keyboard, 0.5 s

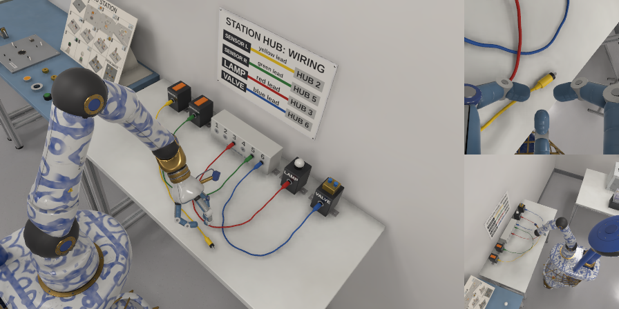R -27 918 582, 43 78 -44, -36 -30 -88, 30, tips 0 -23 132, 20 12 132, -20 12 133. Base. Camera 970, 4 73 68, 100 -6 0

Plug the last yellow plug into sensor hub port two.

> d11 f17 s24 i2 e4 j1
